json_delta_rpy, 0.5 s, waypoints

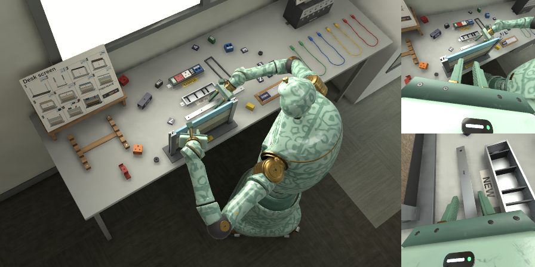R 517 -156 766, 33 69 -65, 90 -43 0, 44. L 436 239 1143, 34 -69 -64, -89 -45 1, 23. Base. Camera 117 964 2642, 17 -43 -88, -86 -50 8

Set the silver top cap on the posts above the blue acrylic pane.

{"right": {"position": {"x": 0.6, "y": 0.1, "z": 2.7}, "grip": 0.00}, "left": {"position": {"x": -0.1, "y": 0.0, "z": 0.0}}, "base": {"forward": 0.0, "left": -0.2, "turn_left": 0.0}}
